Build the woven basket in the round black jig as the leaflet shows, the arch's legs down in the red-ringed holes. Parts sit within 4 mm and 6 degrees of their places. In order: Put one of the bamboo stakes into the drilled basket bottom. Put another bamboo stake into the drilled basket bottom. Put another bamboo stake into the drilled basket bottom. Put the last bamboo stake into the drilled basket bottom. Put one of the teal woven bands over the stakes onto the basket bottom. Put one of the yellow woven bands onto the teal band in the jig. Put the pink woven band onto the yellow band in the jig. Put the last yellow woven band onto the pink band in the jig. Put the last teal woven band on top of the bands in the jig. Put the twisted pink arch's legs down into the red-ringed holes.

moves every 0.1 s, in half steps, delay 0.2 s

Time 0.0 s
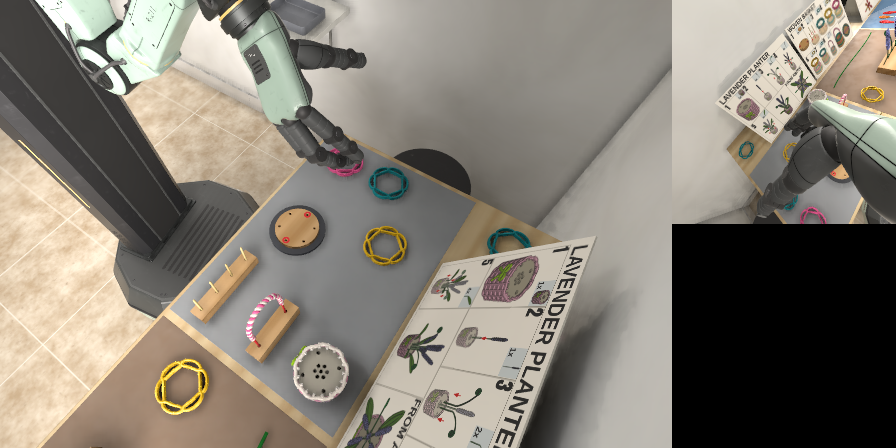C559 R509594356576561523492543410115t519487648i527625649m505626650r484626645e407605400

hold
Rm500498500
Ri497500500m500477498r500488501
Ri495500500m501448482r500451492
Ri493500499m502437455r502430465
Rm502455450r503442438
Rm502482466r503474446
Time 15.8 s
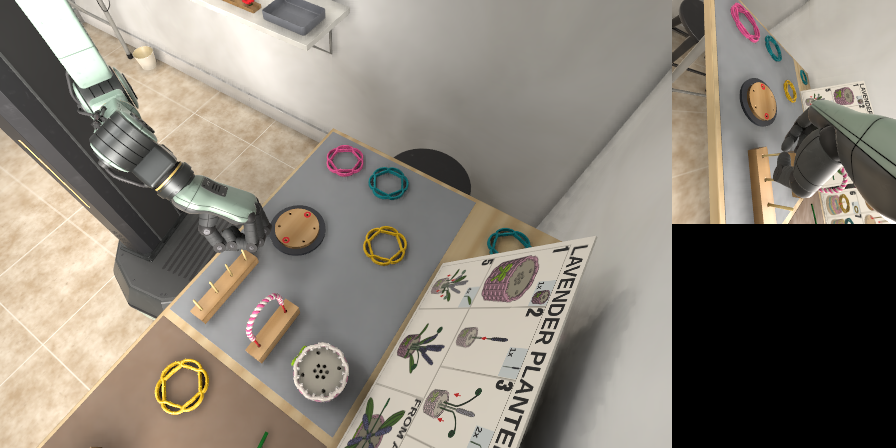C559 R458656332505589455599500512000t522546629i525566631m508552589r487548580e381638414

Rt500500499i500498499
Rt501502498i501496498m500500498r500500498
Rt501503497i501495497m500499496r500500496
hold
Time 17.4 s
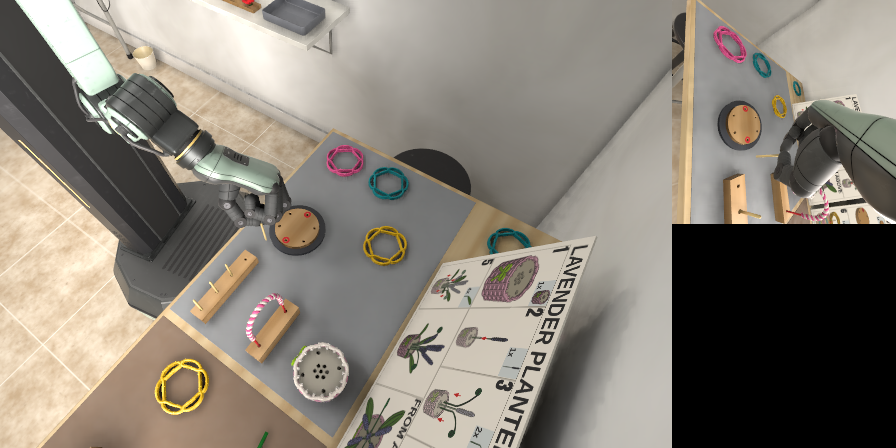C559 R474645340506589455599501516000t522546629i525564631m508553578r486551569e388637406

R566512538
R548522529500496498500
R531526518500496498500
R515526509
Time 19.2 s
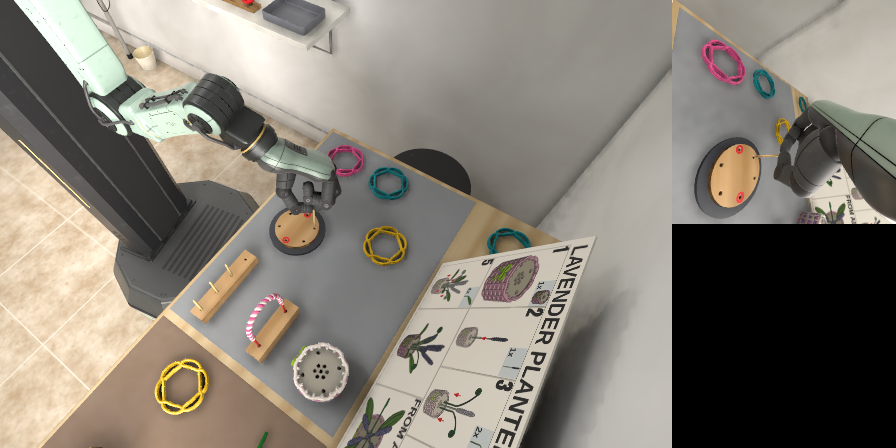C559 R491653349509590456598500520000t522546629i525564631m508553578r486551569e392637406

R498510500
R498512500
R500512500
R500510502
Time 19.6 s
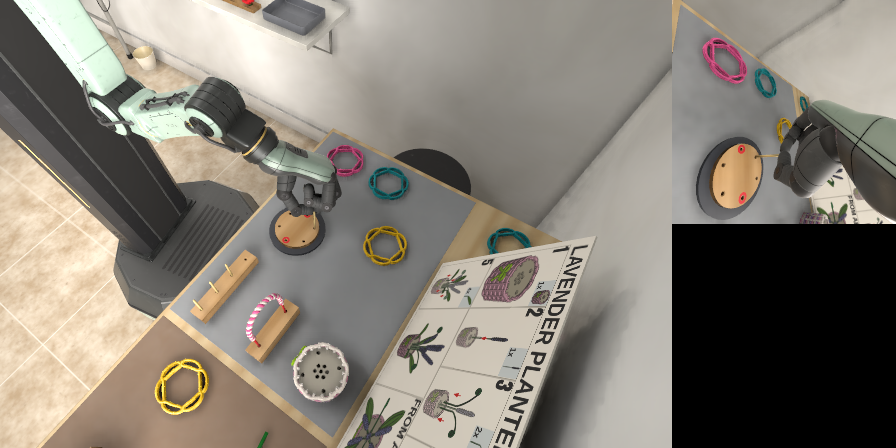C559 R491655349509590456598500520000t522546629i525564631m508553578r486551569e391637406

hold
hold
hold
Rt500502499i500498499
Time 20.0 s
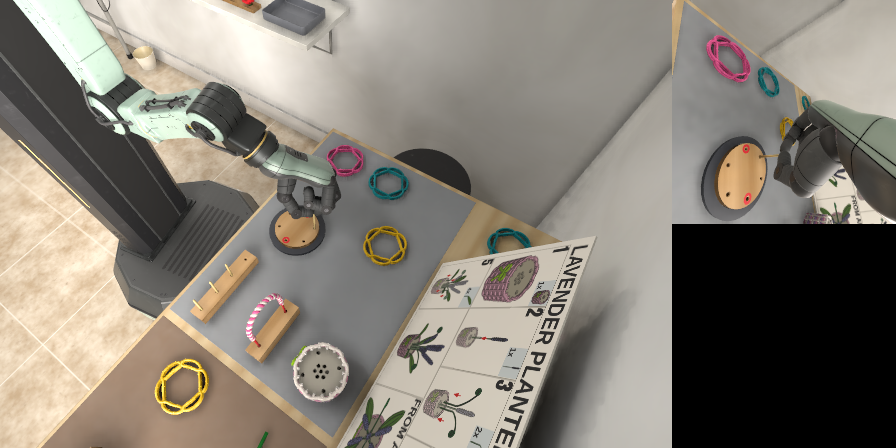C559 R491657350509590456598500520000t522546629i525564631m508553578r486551569e391637407

Rt500501500i500499500
Rt500499500i500501500
hold
Rt500498500i500503500m500500502r500499502
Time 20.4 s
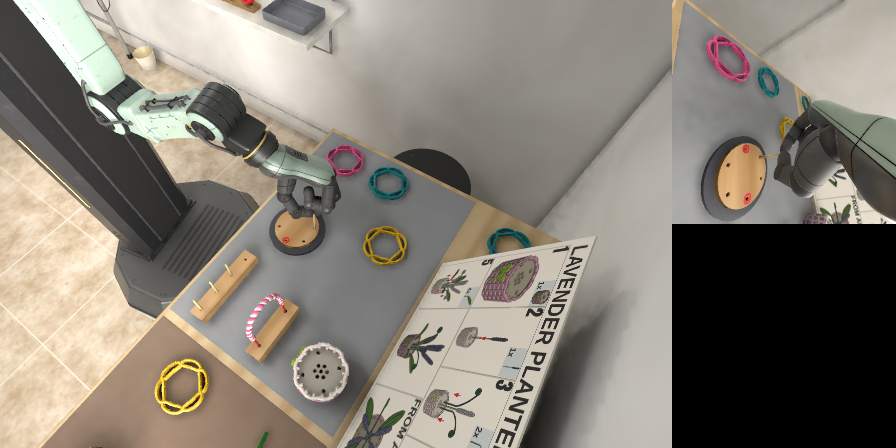C559 R491657350509590456598500520000t522546629i525564631m508553578r486551569e391637407

Rt500494500i499507500m500499506r500498506
Rt500493500i499508500m500499508r500499507
Rt500495500m500500507r500499507
Rt500499500m500500505
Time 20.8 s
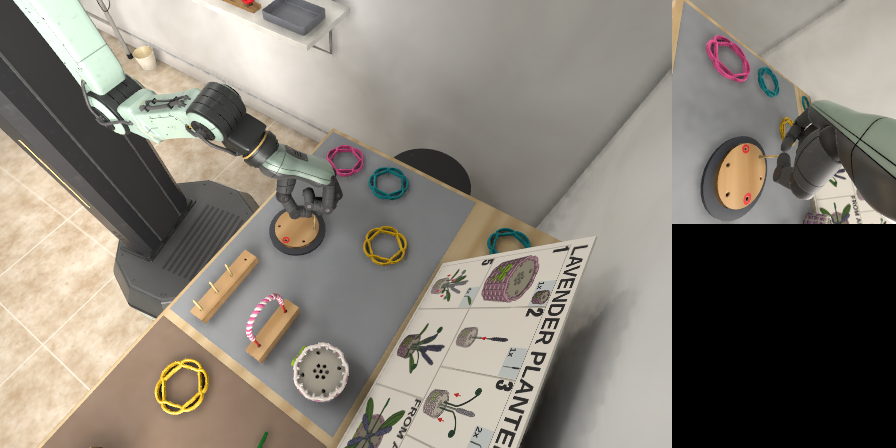C559 R491657350509590456598500520002t522541629i525570631m508552583r487549574e391637407

Rm499500504r500500503
R500488498
R498470498r500500501
R488454493
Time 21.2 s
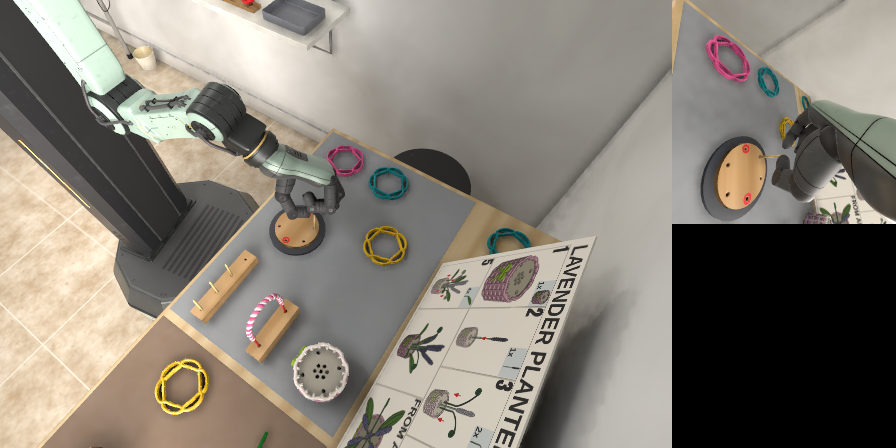C559 R491656350509589456598500520004t522539629i524573631m508552589r487549579e391637407

R473448482
R452456467500504502500
R433472452500506502500
R421488445500506500500
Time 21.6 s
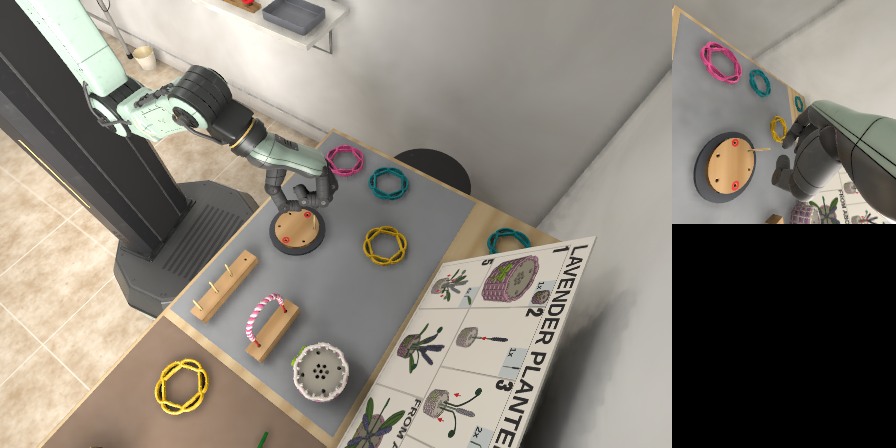C559 R485646346509589456598500519004t522540629i524573631m507552589r487548579e392637405

R415498443500506500500
R415502443500506502500
R417502443500506502500
R425510447500506502500
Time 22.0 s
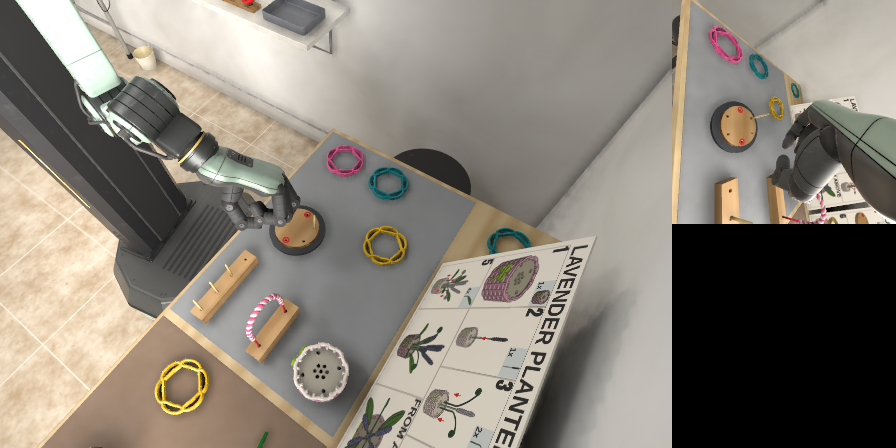C559 R467644333508589456599499516004t522540629i524573631m507552589r487548579e388637405

R439520456
R456526471498504502500
R477528485
R492524496
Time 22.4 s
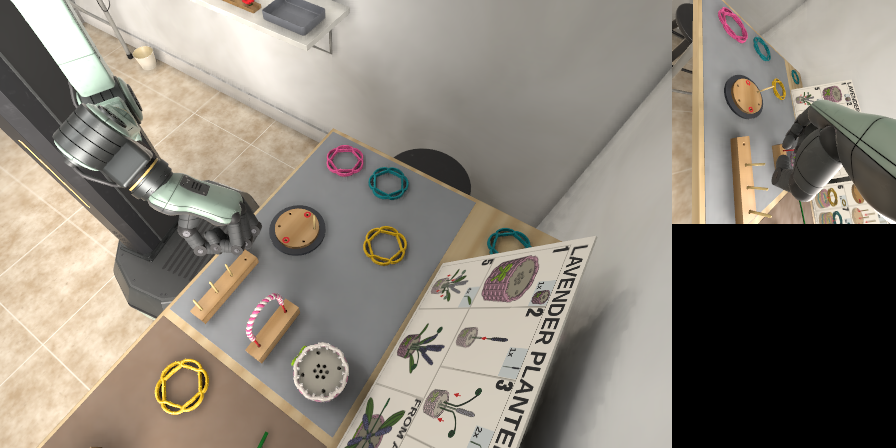C559 R454648324506589455599499513004t522540629i524573631m507552589r487548579e385637406

hold
R500502500
hold
hold
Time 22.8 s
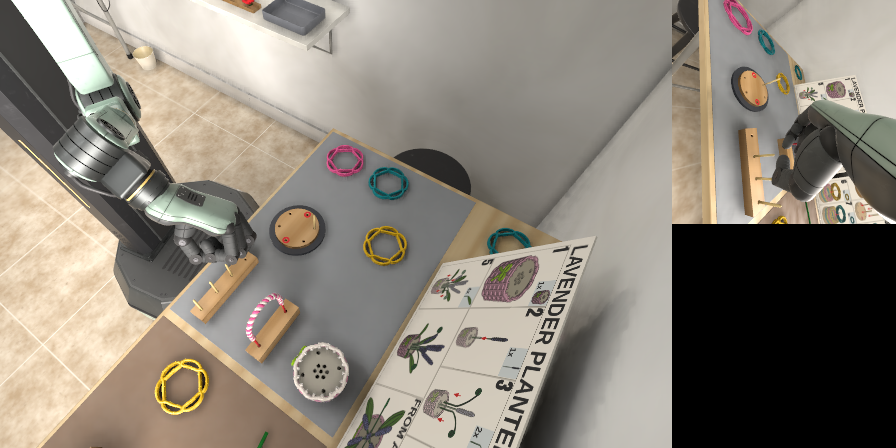C559 R453651323505589455599500512004t522540629i524573631m507552589r487548579e384637408

R500512500
R500526498
R498528498
R498522500
R500512502
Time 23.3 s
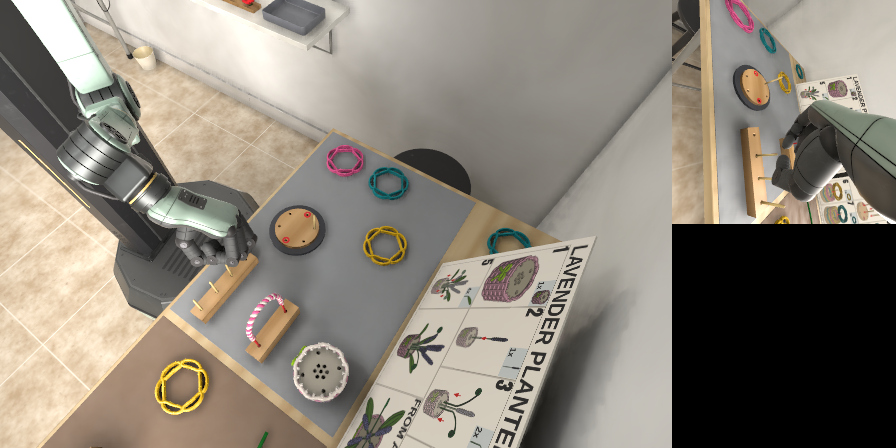C559 R453654323505589455599500512004t522540629i524573631m507552589r487548579e383638409

hold
hold
hold
Rt500503500i500496500
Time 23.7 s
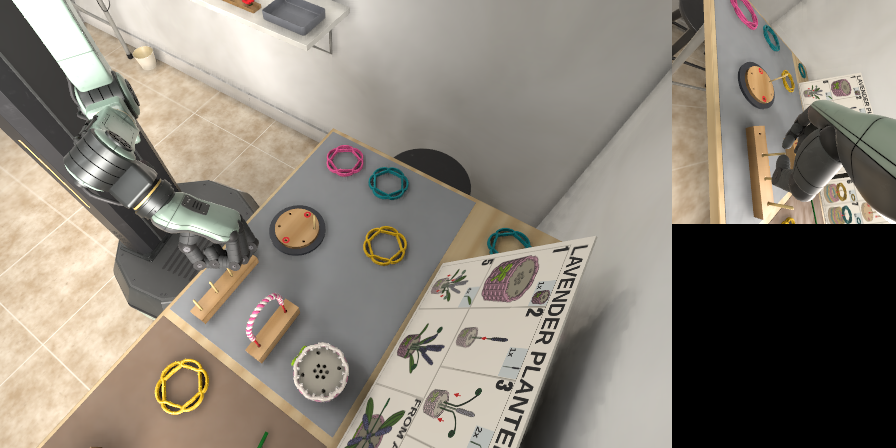C559 R453656323505589455599500512004t522540629i524573631m507552589r487548579e383638410

Rt500505500i500494500
hold
Rt500504500i501494500
Rt500503500i501494499
Rt500504500
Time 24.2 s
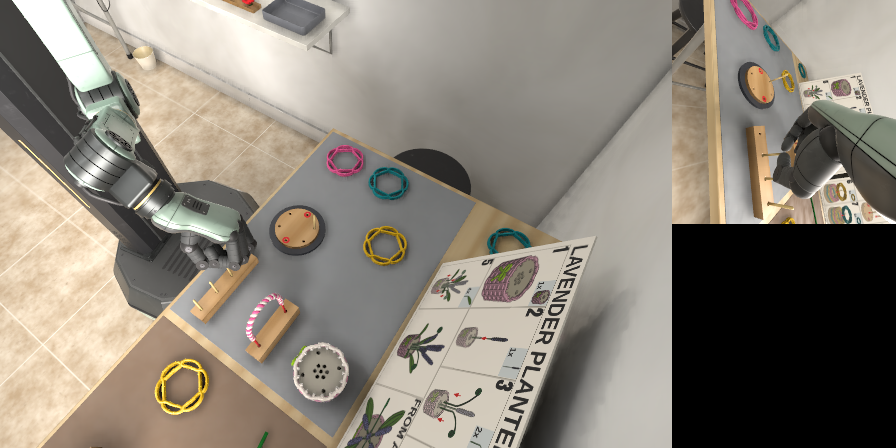C559 R453656323505589455599500512000t522545629i525567631m507552589r487548579e383638410

Rt500504500
Rt500500499
Rt501502498i501496498m500500498r500500498
Ri501495497m501500496r500500496
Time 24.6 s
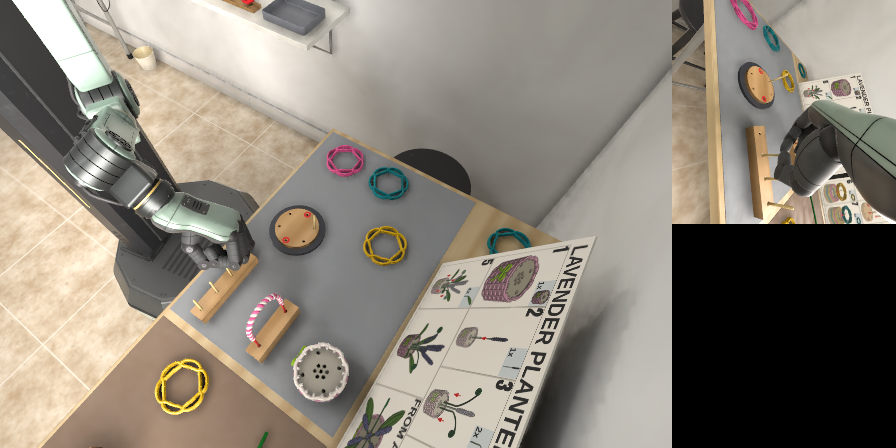C559 R453656323505589455599500512000t522547629i525564631m507552589r487548579e383638410

Rt501504498
R500490500m500500496r500500496
R500472500m500500496r500500497
R504458504m500500496r500500497
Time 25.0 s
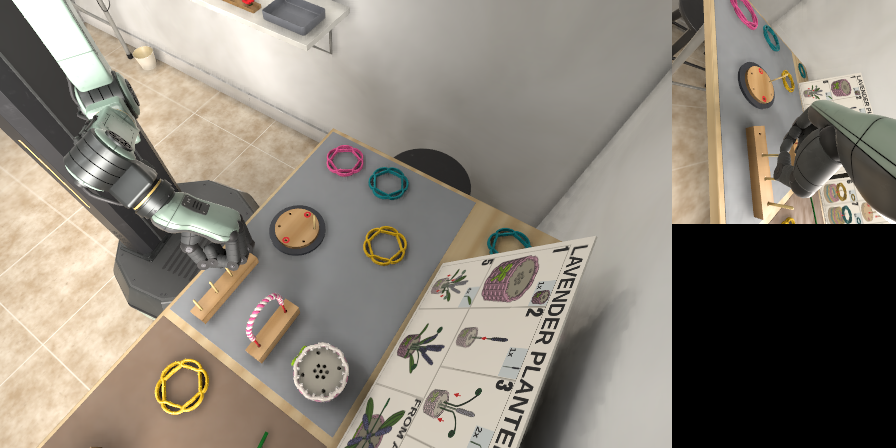C559 R453656323505589455599500512000t522546629i525563631m508552585r487549575e383638410

R511452515m500500496r500501497
R526460534502498500500
R542474561502494500500t500504498m500501497r500501498
R555488578500494500500
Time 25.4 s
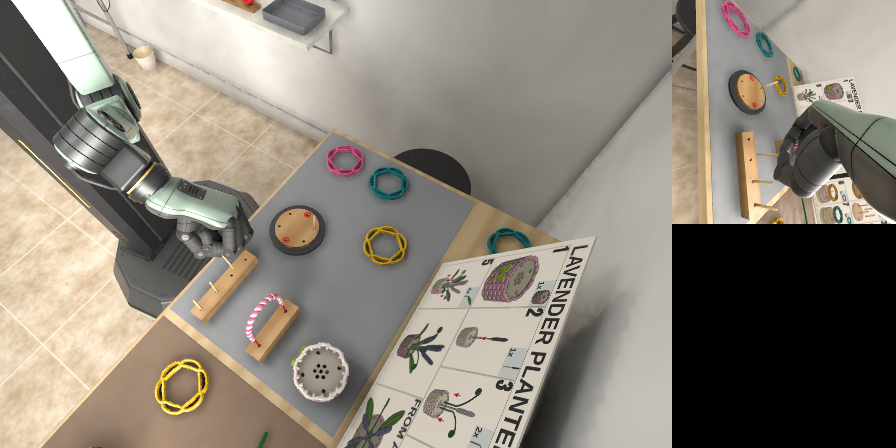C559 R455646327506589455599500513000t522546629i525563631m508552580r487549571e385637407

R559496584500494500500r500501498
R559500584500494500500
R557504582500494500500
R552512573502494498500
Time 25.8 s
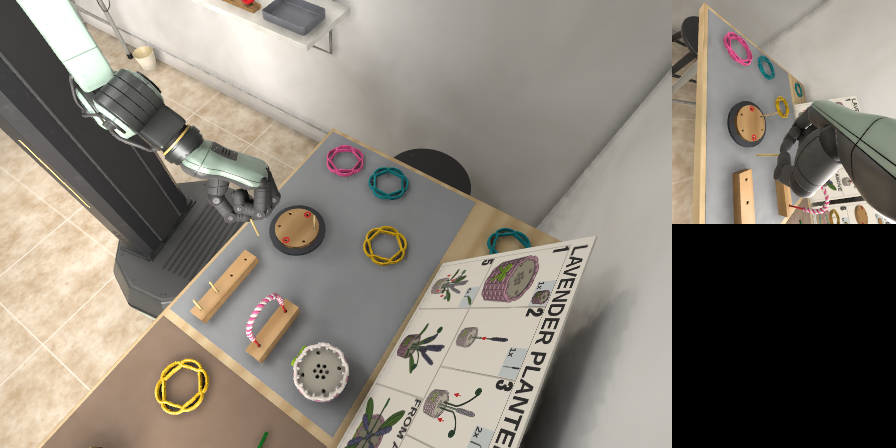C559 R468645345507589455599501517000t522546629i525563631m508553578r487551569e383638411

R541520557502494498500
R526526538
R513528517
R504524506500498498500
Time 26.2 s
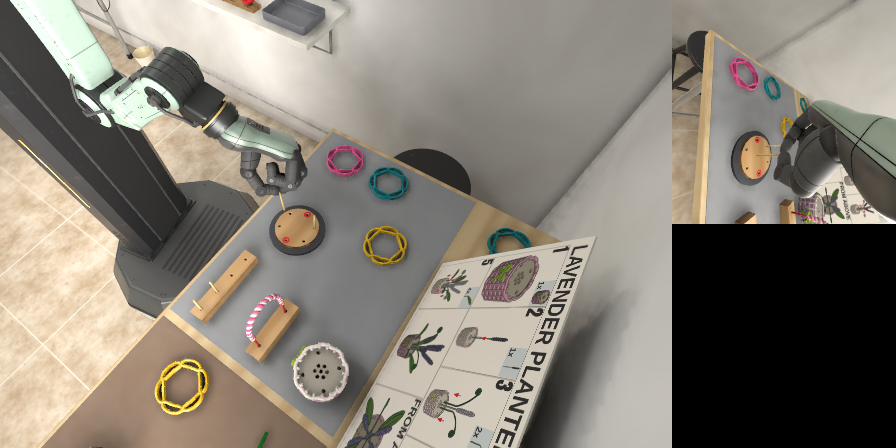C559 R477649357508589456598501520000t522546629i525563631m508553578r487551569e381638413

R500514502
hold
hold
R502500500
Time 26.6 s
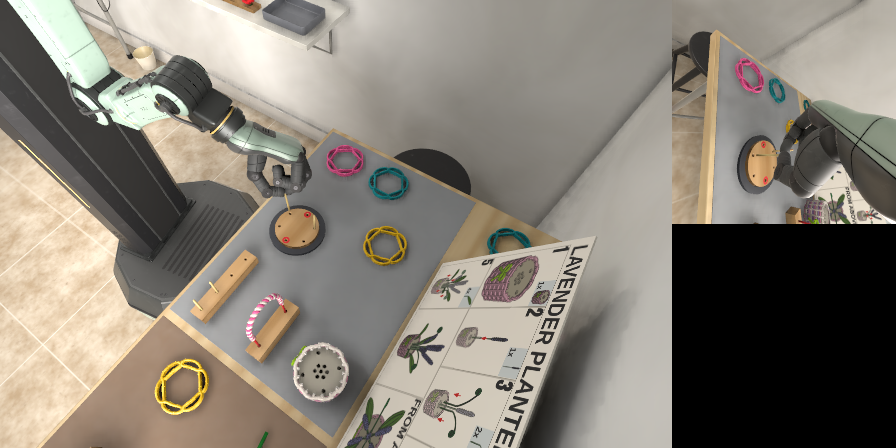C559 R478652358509589456598500521000t522546629i525563631m508553578r487551569e379638414

hold
R500500500
R502502500500500504500
R506506498499500510500
R508508498499500510500
R504508500
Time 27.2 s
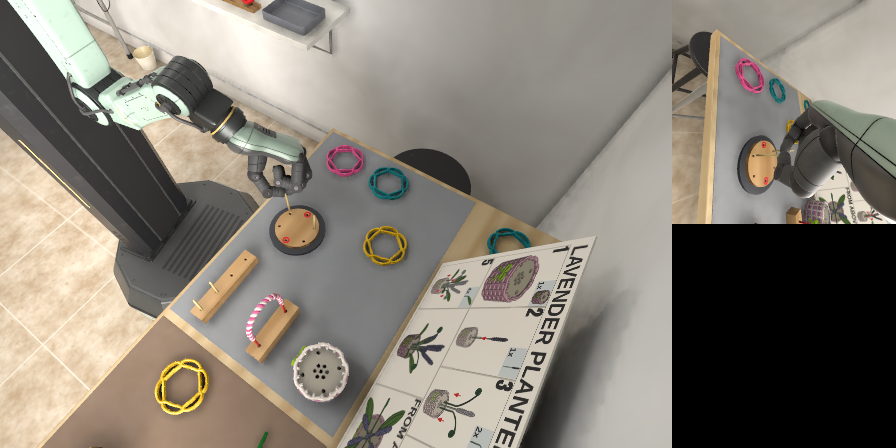C559 R478653358507589455598502521000t522546629i525563631m508553578r487551569e381638413

R500508500
R500510500
R500512502
R500514502
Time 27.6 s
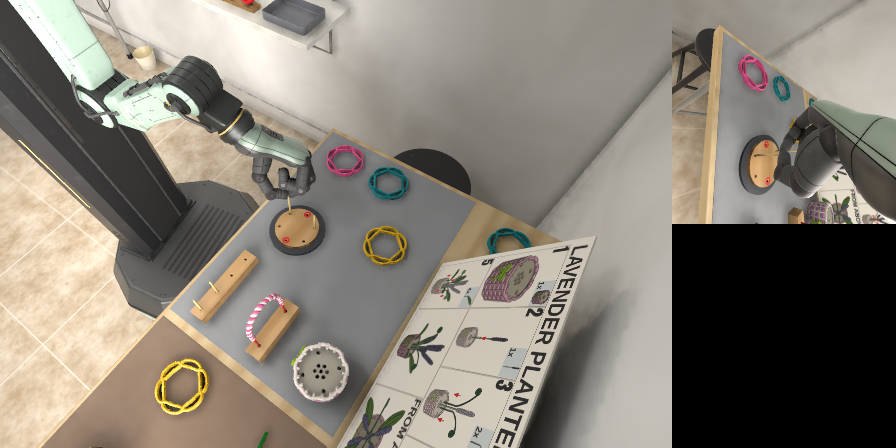C559 R479654358504589455598506521000t522546629i525563631m508553578r487551569e382638413

R498510500
R498504500
hold
hold
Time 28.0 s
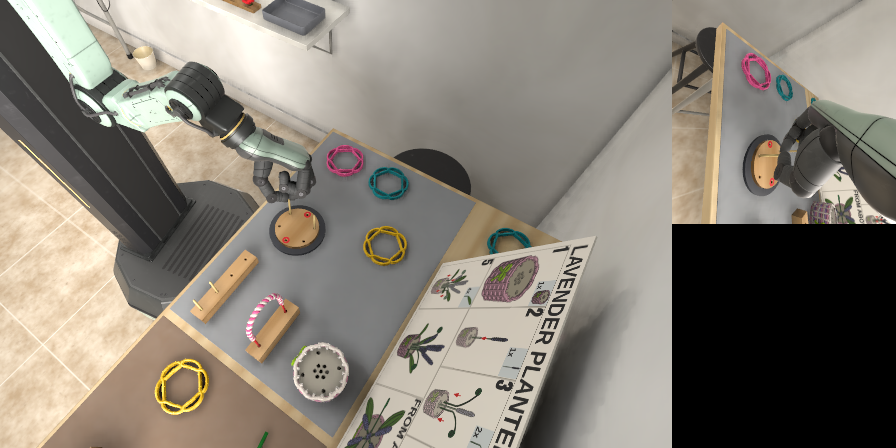C559 R479657358504589455598506521000t522546629i525563631m508553578r487551569e381638413

Rt500502499i500498499
Rt501500500i500499500
Rt500499500i500501500
hold
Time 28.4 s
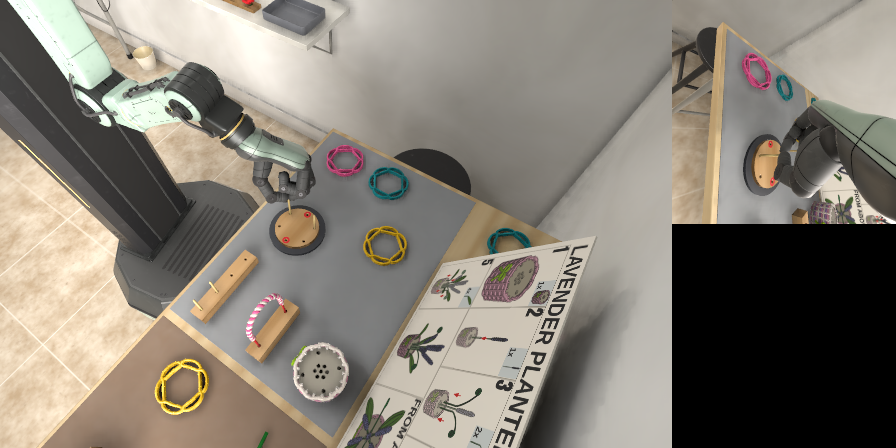C559 R479657358504589455598506521000t522546629i525563631m508553578r487551569e381638413

Rt500497500i500505500m500500503r500499503
Rt500494500i499508500m500499507r500499506
Rt500494500i499508500m500500507r500498507
Rm500500507r500499506
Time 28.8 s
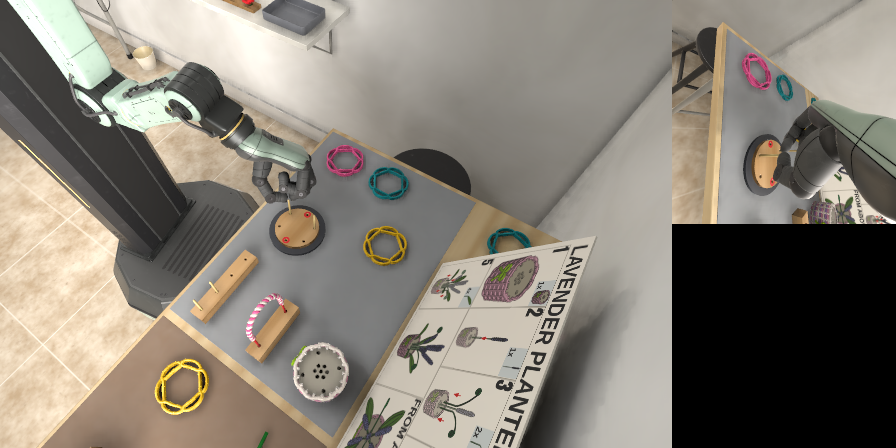C559 R479657358504589455598506521000t522543629i525568631m508553581r487550572e381638413

Rt500499500i499502500m500500505r500499505
Rr500500503
R500488500
R500466498
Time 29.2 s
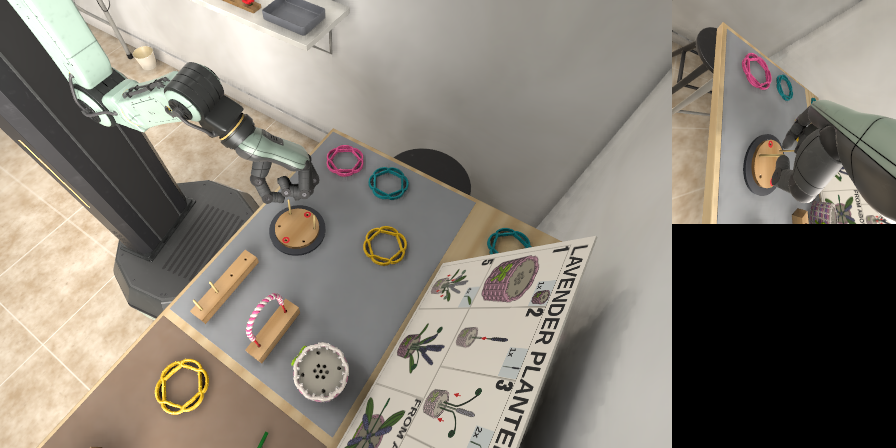C559 R479657358504589455598506521005t522539629i524573631m508552589r487548579e381638413

R491450485
R474448464500502500500
R458458441500504498500
R445476422500506498500
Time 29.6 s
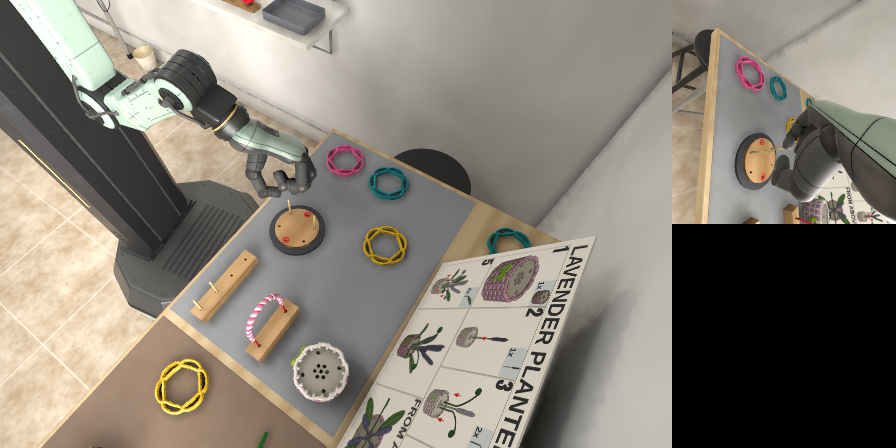C559 R476648355504589455598505520005t522539629i524573631m508552589r487548579e384638411

R437490412500506498500
R435498410500506498500
R437502410500506498500
R437502412500506498500
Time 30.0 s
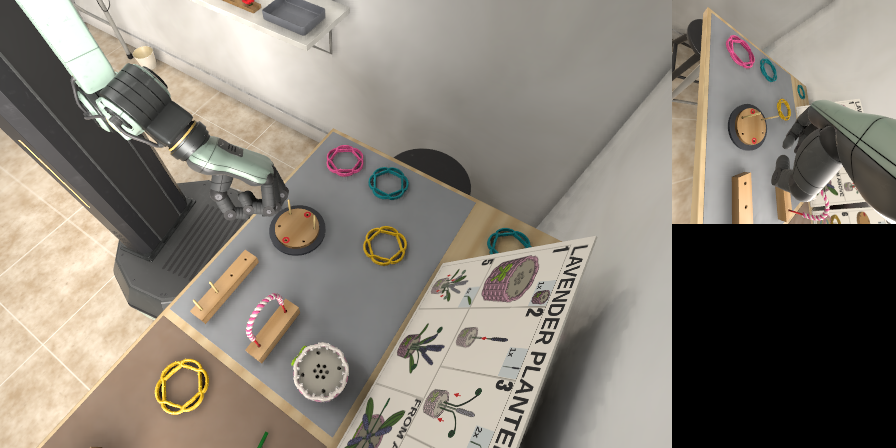C559 R463644336505589456599502517005t522539629i524573631m508552589r487548579e385637408

R441508418498506498500
R448516429
R463524450498504500500
R480528473
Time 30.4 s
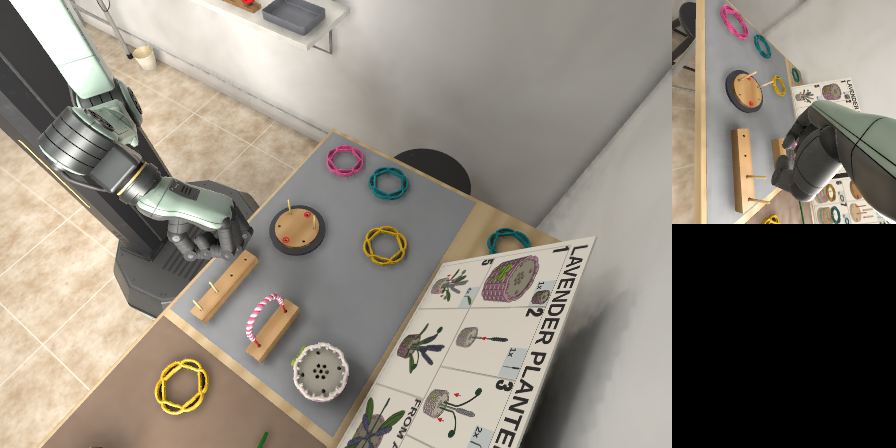C559 R450646319506589456599500513005t522539629i524573631m508552589r487548579e386637402

R493526492
R498512498
hold
hold
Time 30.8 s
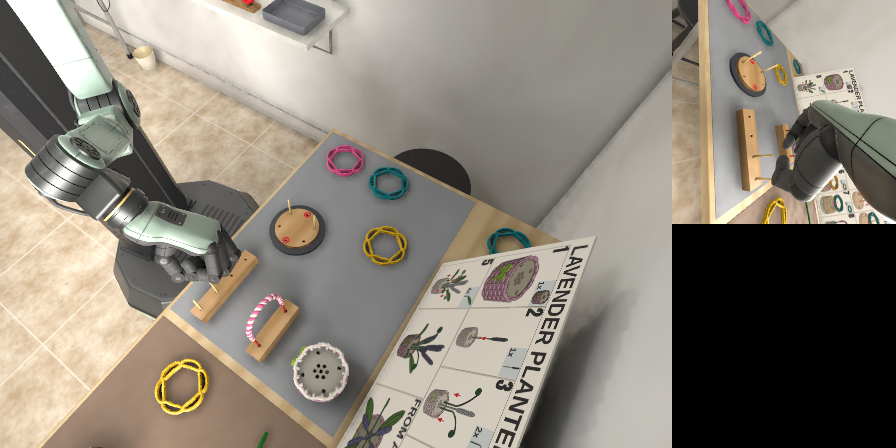C559 R447651315505589455599500512005t522539629i524573631m508552589r487548579e385637403

R500512500
R500524500
R500526500
R500522500
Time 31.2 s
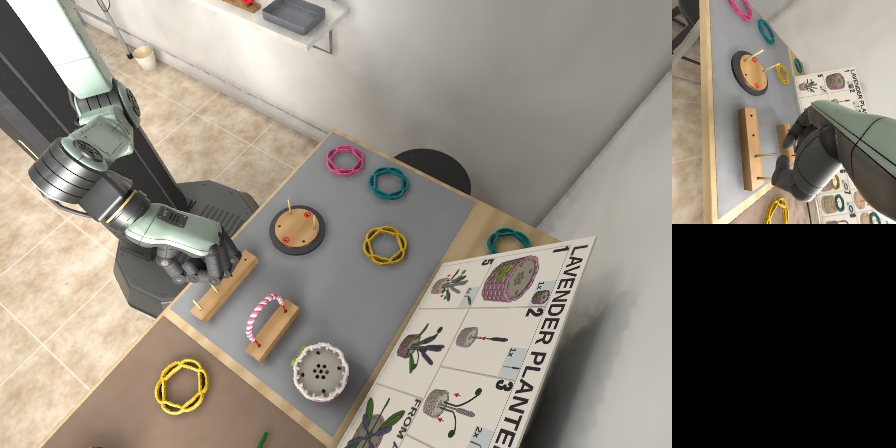C559 R447653315505589455599500512005t522539629i524573631m508552589r487548579e385637404

R500512500
hold
hold
Rt500504500i501496500
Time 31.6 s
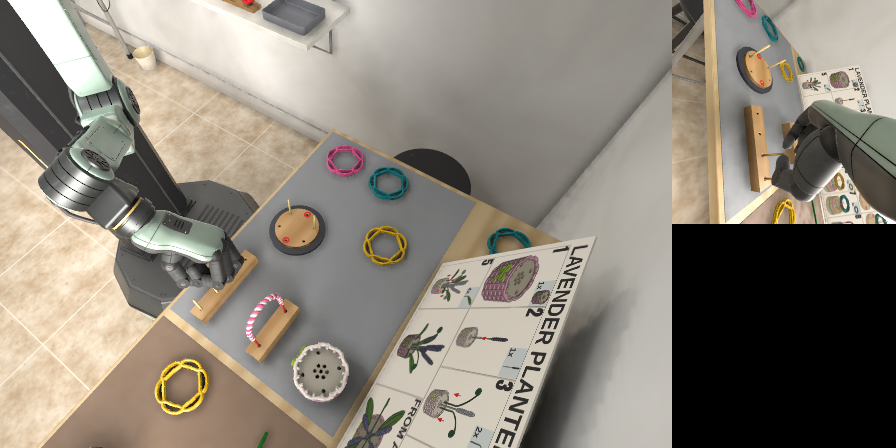C559 R447656315505589455599500512005t522539629i524573631m508552589r487548579e384637405

Rt500505500i501495500
Rt500505500i501495500
Rt500504500i500495500
Rt500503500i500495500
Rt500504500i500495500
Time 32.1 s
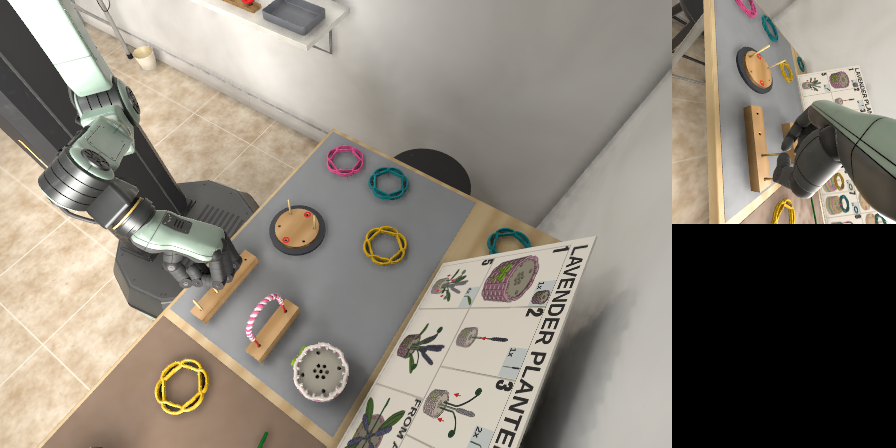C559 R447656315505589455599500512000t522545629i525567631m508552589r487548579e384637405

Rt500504500
Rt500500499i500498499
Rt501502498i501496497m500500499r500500499
Rt501503497i501495497m500500496r500500496
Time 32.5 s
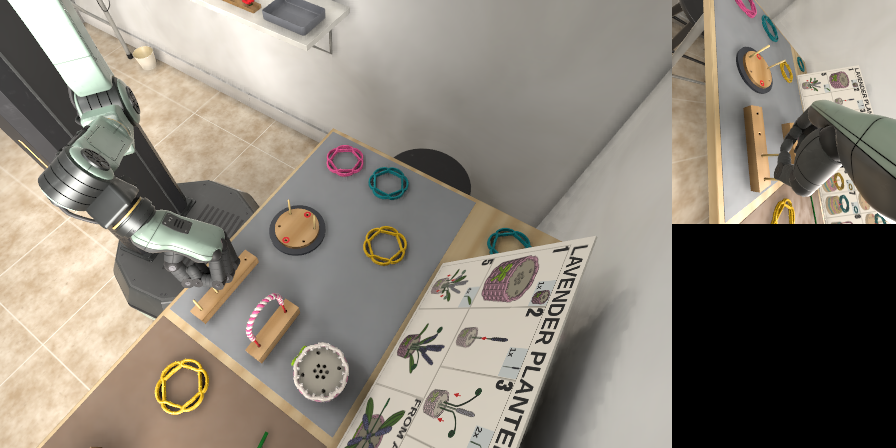C559 R447656315505589455599500512000t522547630i525564632m508552589r487548579e384637405

hold
R500490500m500500496r500500496
R500470500m500500496r500500497
R506456504m500500496r500500497
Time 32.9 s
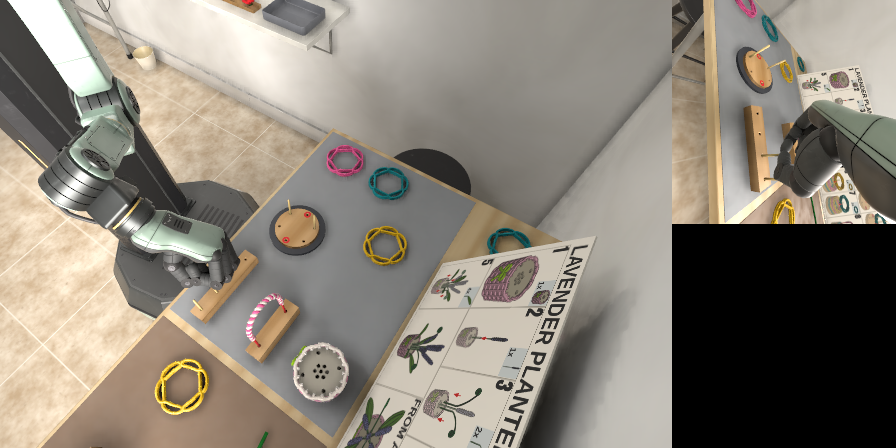C559 R447656315505589455599500512000t522546629i525563631m508552585r487548575e384637405

R519454513m500500496r500501497
R542460529502498500500
R567474548502494500500m500501497r500501498
R583490559500494500500
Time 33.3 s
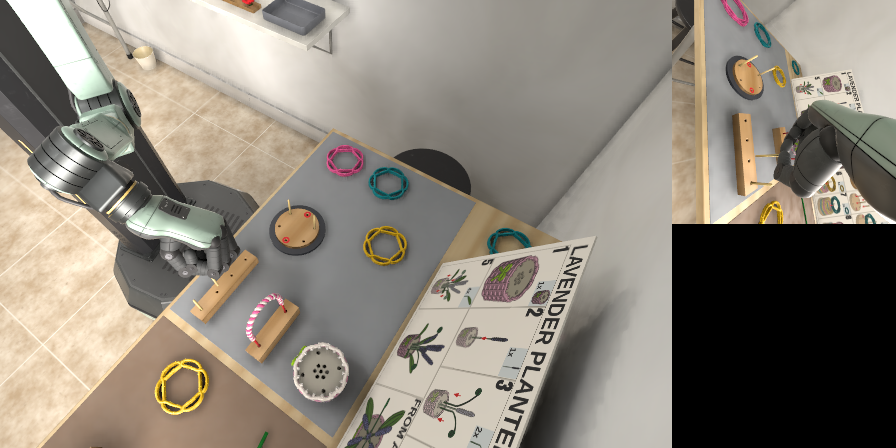C559 R452646318506589455599500513000t522546629i525563631m508553580r487549571e387637401

R588496564500494500500r500501498
R588500564500494498500
R588504562500494498500
R579510555500494498500
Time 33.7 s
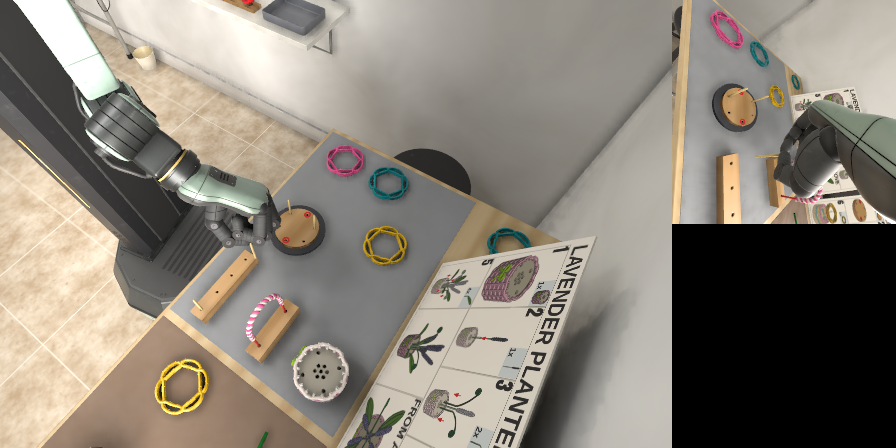C559 R471645331507589455599501517000t522546629i525563631m508554578r487550569e390637403

R563520546500494498500
R542528531
R521532515
R506526504
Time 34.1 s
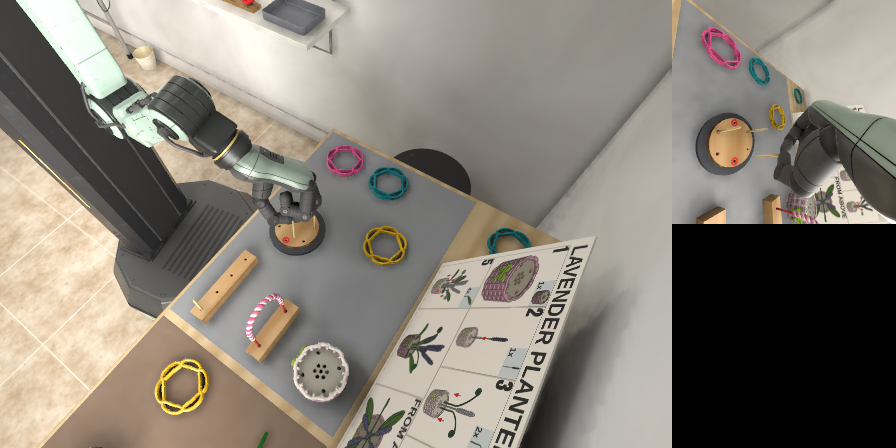C559 R485649341508589455598501520000t522546629i525563631m508554578r487551569e393637404

R500514500
R500504500
hold
hold
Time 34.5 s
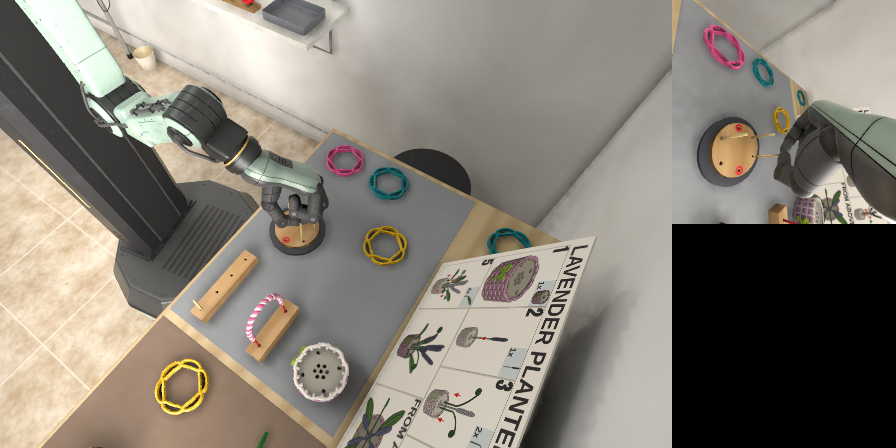C559 R486652342509589456598500520000t522546629i525563631m508554578r487551569e391637405

R502502500
R502506498500500498500
R502506498
R502504498500500498500
R502504500
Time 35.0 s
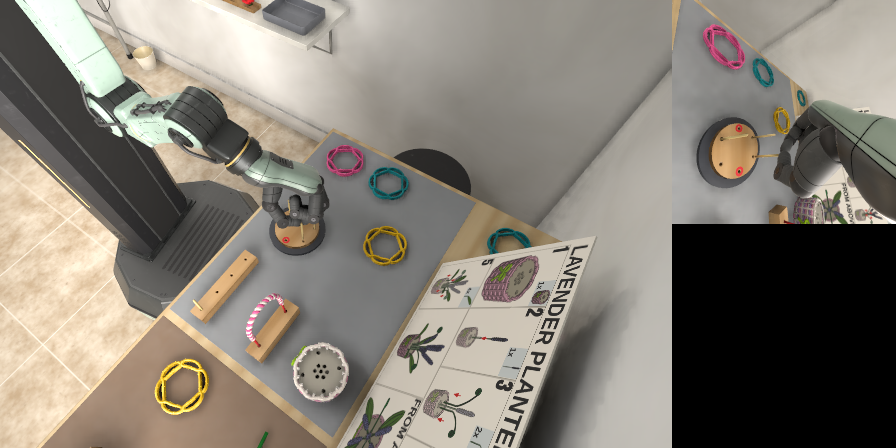C559 R486653342510589456598499520000t522546629i525563631m508554578r487551569e391637405

R500506502
R498510502
R498512500
R500512500
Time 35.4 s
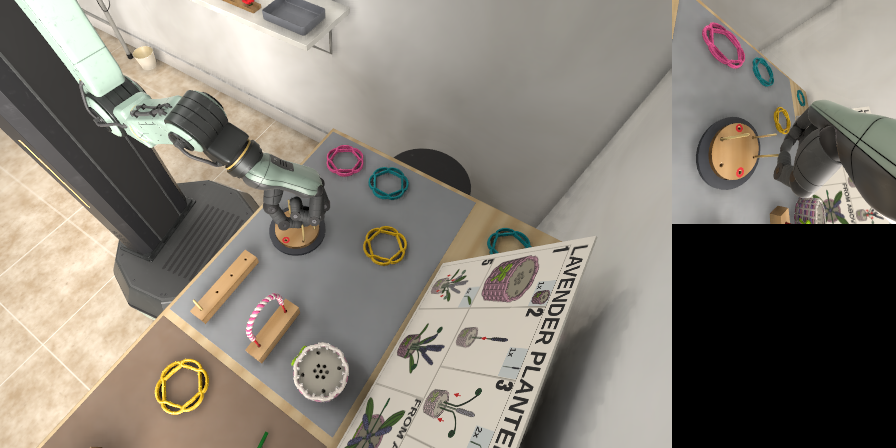C559 R486654342510589456598499520000t522546629i525563631m508554578r487551569e390637406

R500512500
hold
hold
hold
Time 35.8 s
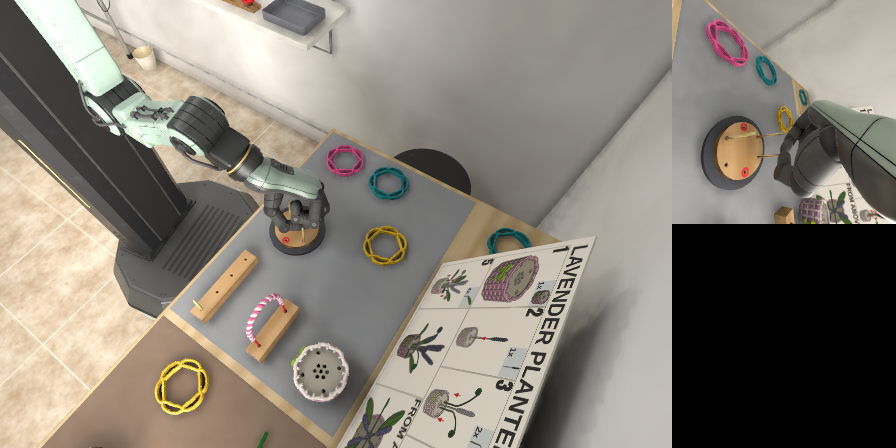C559 R486657342510589456598499520000t522546629i525563631m508554578r487551569e390637406

Rt500502499i500498499
Rt500501500i500499500
Rt500499500i500501500
hold
Rt500498500i500502500m500500501r500500501
